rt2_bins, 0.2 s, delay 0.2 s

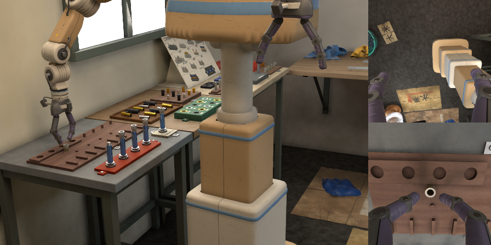R 172 -597 48, 0 0 -100, -100 -8 0, 30, tips 0 -24 146, 0 23 146. L 294 284 415, 0 0 -100, 0 -100 0, 126, tips 0 75 146, 0 -74 147. Base. Camera 1383 713 641, -79 -53 -30, -54 84 -3

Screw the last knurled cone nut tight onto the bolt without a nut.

0 128 128 123 128 128 128 194 128 128 128 128 128 128 128 128 128 128 128 128 0 128 128 128 128 128 128 128 128 128
